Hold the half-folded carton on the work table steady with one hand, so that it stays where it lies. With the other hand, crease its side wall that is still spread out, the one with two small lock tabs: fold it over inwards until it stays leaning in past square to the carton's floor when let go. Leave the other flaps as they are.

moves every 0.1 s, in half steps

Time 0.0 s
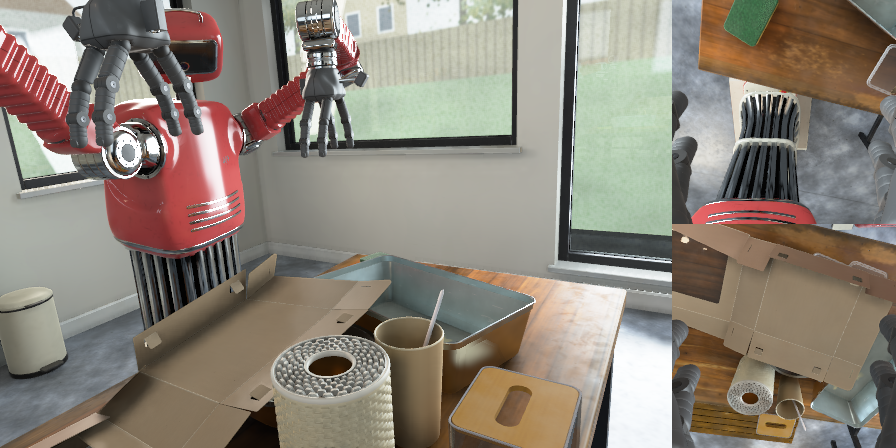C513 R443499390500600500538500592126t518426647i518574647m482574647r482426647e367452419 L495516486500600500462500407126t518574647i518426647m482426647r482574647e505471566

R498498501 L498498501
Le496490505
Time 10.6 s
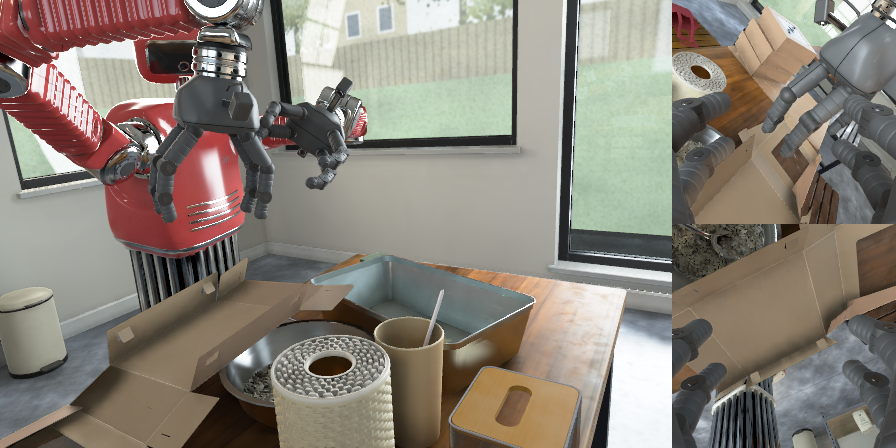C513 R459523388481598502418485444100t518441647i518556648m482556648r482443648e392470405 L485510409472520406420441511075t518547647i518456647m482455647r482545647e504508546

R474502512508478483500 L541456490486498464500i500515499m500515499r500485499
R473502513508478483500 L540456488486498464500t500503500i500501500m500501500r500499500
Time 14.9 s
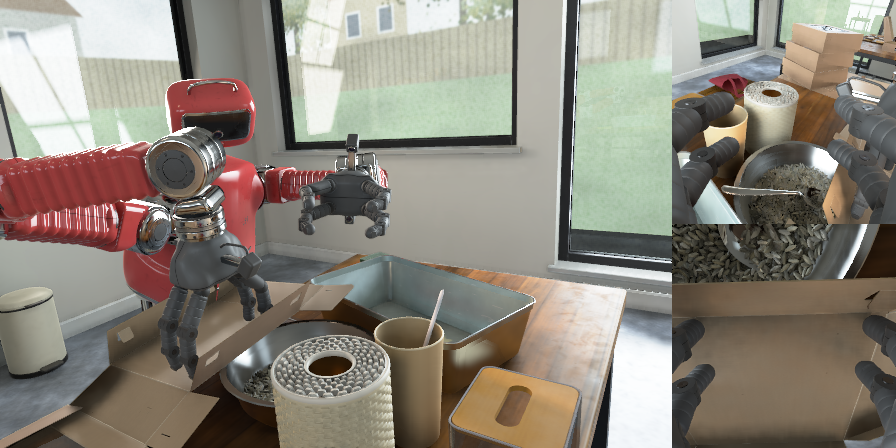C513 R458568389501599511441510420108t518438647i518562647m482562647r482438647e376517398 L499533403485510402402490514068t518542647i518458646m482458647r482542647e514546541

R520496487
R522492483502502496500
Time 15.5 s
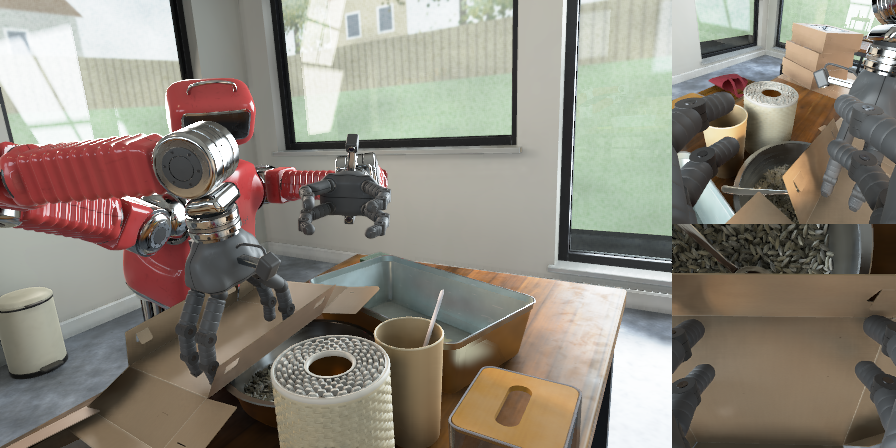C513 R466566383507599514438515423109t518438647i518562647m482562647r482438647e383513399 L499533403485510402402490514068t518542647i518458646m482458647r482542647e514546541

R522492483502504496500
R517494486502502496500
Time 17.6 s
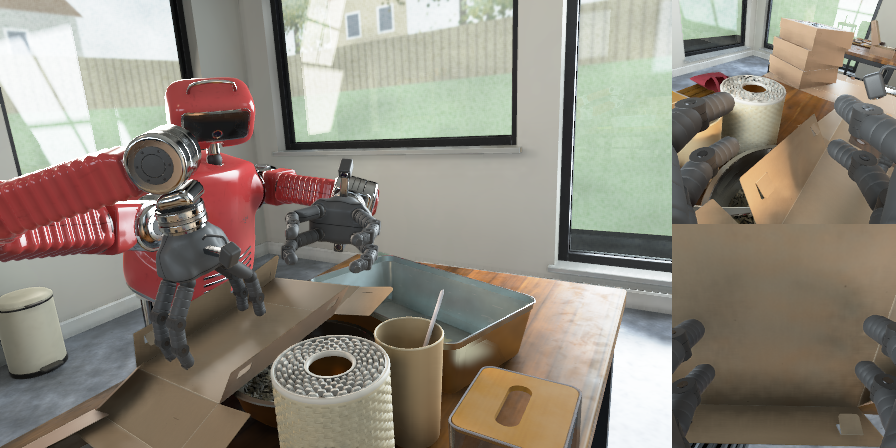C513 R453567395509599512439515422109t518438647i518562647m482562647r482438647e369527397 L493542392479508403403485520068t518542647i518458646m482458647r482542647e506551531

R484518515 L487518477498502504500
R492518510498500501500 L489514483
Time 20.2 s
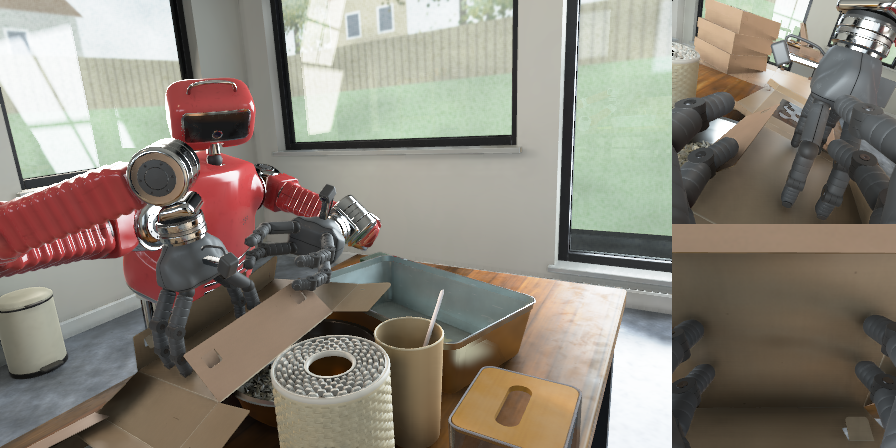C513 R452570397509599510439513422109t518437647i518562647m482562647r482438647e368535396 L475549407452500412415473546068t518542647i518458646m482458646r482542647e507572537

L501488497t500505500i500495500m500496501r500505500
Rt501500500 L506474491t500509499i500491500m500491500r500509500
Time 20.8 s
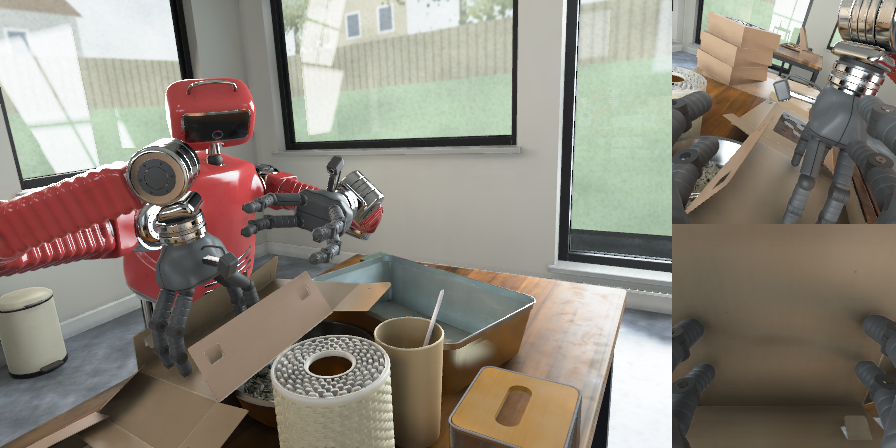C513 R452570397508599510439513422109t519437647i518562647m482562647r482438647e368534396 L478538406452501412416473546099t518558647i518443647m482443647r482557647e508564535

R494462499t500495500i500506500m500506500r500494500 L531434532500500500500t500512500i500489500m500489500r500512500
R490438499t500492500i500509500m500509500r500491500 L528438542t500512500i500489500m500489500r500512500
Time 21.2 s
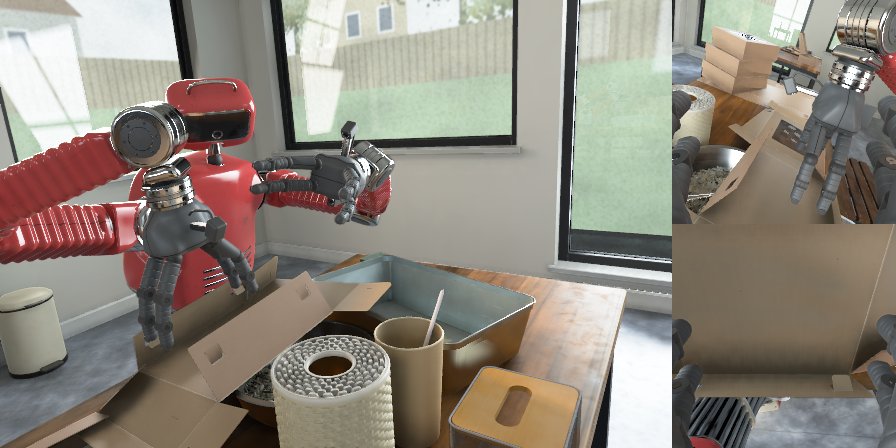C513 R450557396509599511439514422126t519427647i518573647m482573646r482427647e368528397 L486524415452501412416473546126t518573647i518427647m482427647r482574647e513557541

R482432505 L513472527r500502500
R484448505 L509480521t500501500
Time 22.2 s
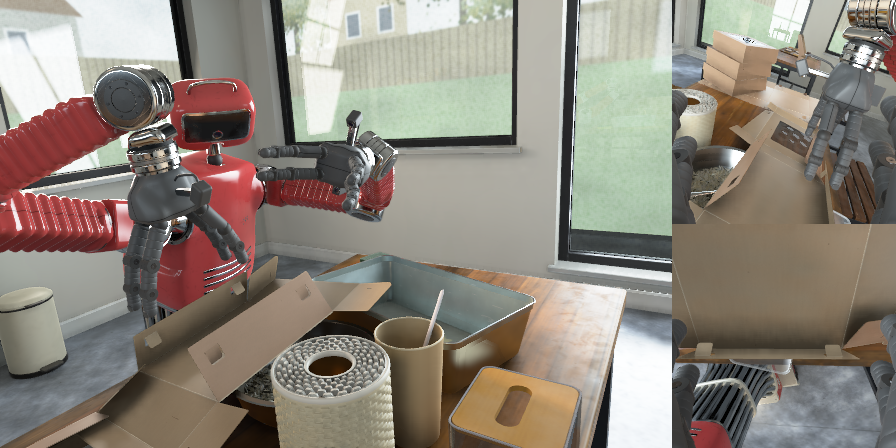C513 R447548397508599511439514422126t519425647i518574647m482574647r482426647e367521400 L488521419452501412416473546126t518574647i518426647m482426647r482574647e516556544

hold
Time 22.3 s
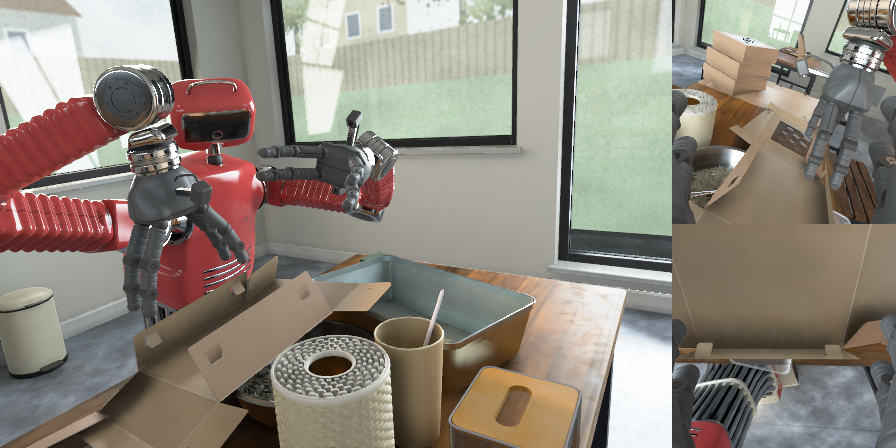C513 R447548397508599511439514422126t519425647i518574647m482574647r482426647e367521400 L488521419452501412416473546126t518574647i518426647m482426647r482574647e516556544

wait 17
R498498501
done
